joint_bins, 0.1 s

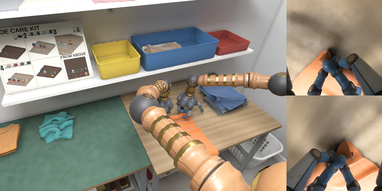R joints 18 80 -103 63 87 -70 -127, 824 -55 27, 3 6 -100, -99 11 -2, 4, tips 0 -6 176, 139 0 161, -1 18 178, 21 0 142. L joints 17 86 -115 61 99 -63 -144, 845 94 27, 5 -5 -100, 99 -11 5, 4, tips 0 2 174, 139 0 161, 0 -21 180, 20 0 143. Torso joints 341. Base. Camera 79 498 920, 73 -26 -64, -33 -94 1

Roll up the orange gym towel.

130 129 126 134 121 134 129 0 128 128 128 128 128 128 128 128 128 128 128 128 131 131 124 137 122 137 142 0 128 128 128 128 128 128 128 128 128 128 128 128 129 128 128 128
